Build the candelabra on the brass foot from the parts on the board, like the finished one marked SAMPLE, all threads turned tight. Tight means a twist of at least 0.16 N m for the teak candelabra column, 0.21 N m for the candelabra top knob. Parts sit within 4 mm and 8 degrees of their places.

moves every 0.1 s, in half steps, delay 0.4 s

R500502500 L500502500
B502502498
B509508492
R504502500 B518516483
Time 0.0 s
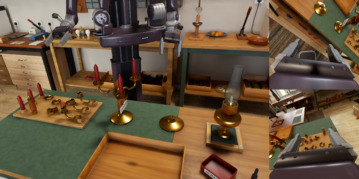C530 R383577510475540412405510531094e419490567 L543605520488583445404477486094e542492571

B527524475
B534531469
B540536463
B545539458
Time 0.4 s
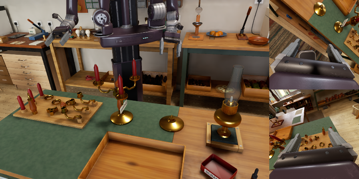C530 R383577511474539412406511533094e420490567 L543604518488583445403477488094e544492570

B548541456
B549542455
B548542455
L502504500 B545540458
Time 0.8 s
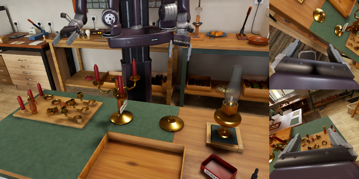C530 R392577510466540415409510540094e434490562 L553605503483583447403477496094e557492554

B542537461
B536532466
B529526473
B521518481
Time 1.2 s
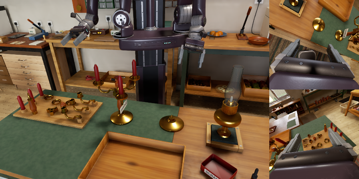C530 R405577507454540421416510554094e452490554 L563605476475583450403477511094e573492529

B512510489
hold
hold
hold
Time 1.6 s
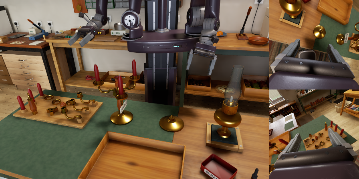C530 R414577503446540426422510562094e466490546 L568605458470583453405477520094e584492509

hold
hold
R482514488505502496500 L530506501500490500500
R454528482510504492500e468504485 L559504508500480500500
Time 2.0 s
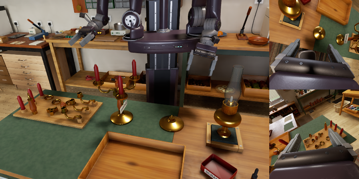C530 R414577504446540426423510563094e468490545 L568605457470583453405477521094e585492505

R431540478514504488500e454508477 L581502515500470500500
R416548473519504482500e448514472 L593504521500466500500
R410552469520506481500e443520465 L584504522500468500500
R409554468520508481493e441524461 L570502519499472498500
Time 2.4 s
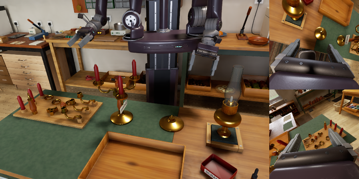C530 R411579502446543427423510563094e466490544 L572605457472583452404477516094e586492505

R412558462522510480500e440528457 L563504522501474497500
R420560461522512480488 L562504527502474499500
R439556462521512483500 L573502535502468499500
R458552465520512485489 L581502545501464497500
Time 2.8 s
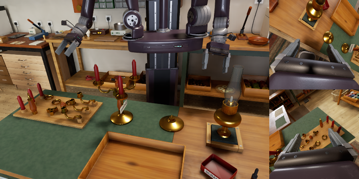C530 R393590496451559436427511567094e454494538 L590605461483582446403476494094e594492509

R475544469516514487500 L571502543499468498500
R485542469513514488491 L551502531500478500500
R487546467513516488500 L528502517502488499500
R481548464513518490500
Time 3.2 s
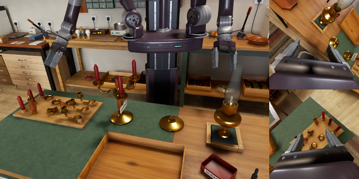C530 R377602488456575450433510574065e441501529 L604605468495583444407476474094e599491513

R480542467510518494500
R482536471506516498500
R481536473503516503500
R479538470503518507500
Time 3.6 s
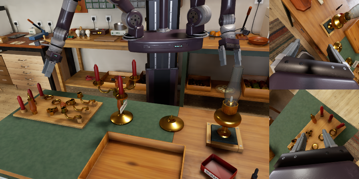C530 R374611482459583461441509580056e435507519 L613605474502583444411476462094e602491518

R482534471501518513500
R485528474496514517500
R487524477494512522500
R485520480492510527500
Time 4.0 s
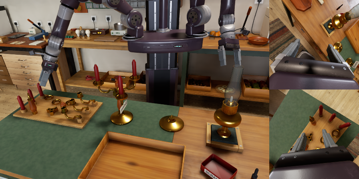C530 R368621474456586472454505588056e431515511 L612605473503583444411477461094e601490518

R485516484491510532500
R488512487491510532500e554596517
R492508490492508529500e536566509 Le496498501
R494504490492506523500e517536500
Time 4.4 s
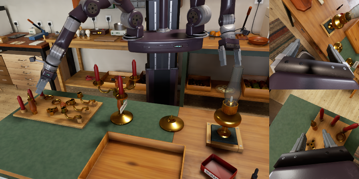C530 R364627468443578476463501593056e439533510 L613605473503583444411477461094e601490518

R498500494494502513500e506512498
hold
R501500502
hold
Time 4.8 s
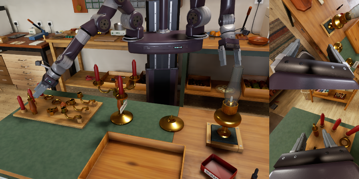C530 R362630466428565476468499595056e450553513 L613605473503583444411477461094e601491518

hold
hold
L503506503
R501502502
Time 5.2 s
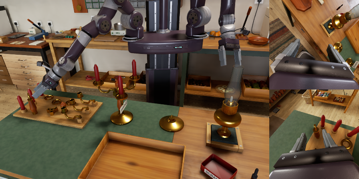C530 R361630465424560475469500595056e451555512 L613605473503583444411477461094e601490518

hold
hold
R485520500
R467538498e469526487 Le499496503
R462546498
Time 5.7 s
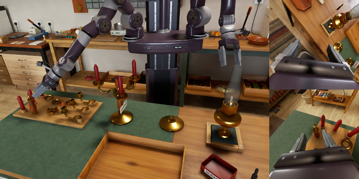C530 R361630465424560475469500595056e451555512 L613605474503583444411477461094e602491518

R462544496e461528483 Le499496503
R468538496
R474532495
R478530494e473518487 Le499496503
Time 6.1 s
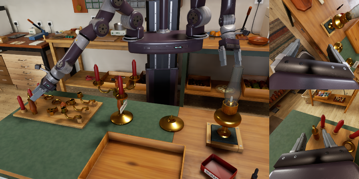C530 R357635465424560475469500595056e447559511 L613605474503583444411477461094e602491518

R481526495e472512485 Le500496500
R488516498
hold
hold
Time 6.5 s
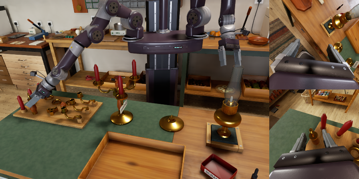C530 R350642463424560475469500595056e440566508 L613605474503583444411477461094e602491517

hold
hold
R502500499500500500460
R500502500500500500460
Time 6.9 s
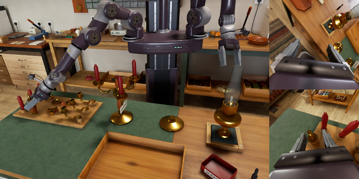C530 R347646462424560475469500595056e436568506 L613605474503583444411477461094e602491517

R501502502500500500460
R503502503500500500490
R503502503500500500490
R501502502500500500490
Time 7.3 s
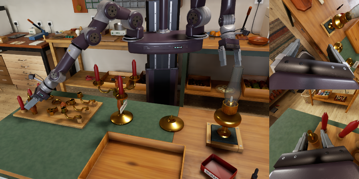C530 R347646462424560475469500595031e436568506 L613605474503583444411477461094e602491517

hold
hold
hold
hold
hold
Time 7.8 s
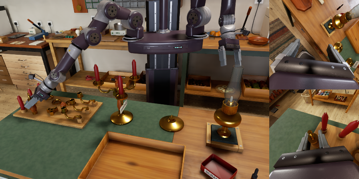C530 R347646462424560475469500595030e437568506 L613605474503583444411477461094e602491517

R501480502
R503460501
R506442500
R516434498
R541426490500494500500
R564422483500488500500
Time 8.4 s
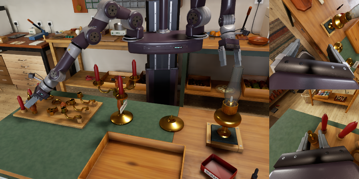C530 R347643462424560475469500595030e437567506 L613605474503583444411477461094e602491517

R580420479500486500500
R584422477500486500500
R587426476500486500500
R589430475500486500500e553416513
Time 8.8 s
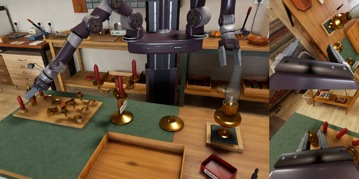C530 R353629461425560473466500594030e440554507 L613605474503583444411477461094e602491517

R592432476500484500500e549410508 Le492498512
R592436476500484500500e547416509 Le485500517
R588444478500486500500
R580448479500488500500
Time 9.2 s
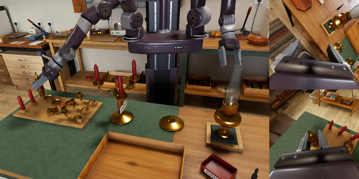C530 R372612456428560465457500590030e453537511 L613605474503583444411477461094e602491517

R578454479500488500500
R576456480499488498500
R584458479499486498500
R599456477500484500500
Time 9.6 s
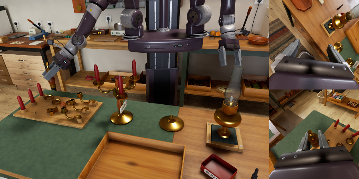C530 R389600451431560459448500586030e464521513 L613605474503583444411477461094e601491518

R608458478500484500500
R610462479500484500500
R611472481500484500500
R612478483499484498500
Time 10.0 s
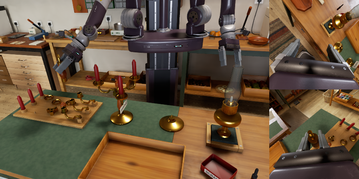C530 R409590446436560452440500580030e473511517 L613605474503583444411477461094e601491518

R602486487499486498500
R595492490500486500500
R591496491500486500500
R593500491499488498500
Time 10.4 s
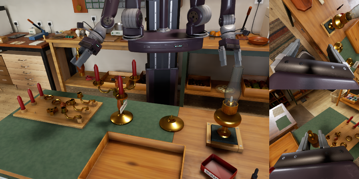C530 R433582442442560445431499572030e482500519 L613605474503583444411477461094e601491518

R603506489499486498500
R613514487500484500500
R615522486500484500500
R614530484499484498500
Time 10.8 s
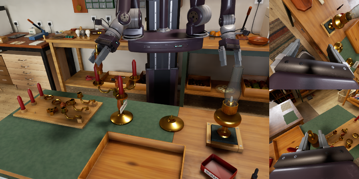C530 R451580440447560440425499566030e488495521 L613605474503583444411477461094e601491518

R612538483499482498500
R608544485499482498500
R596546487499486498500
R582544489499488498500
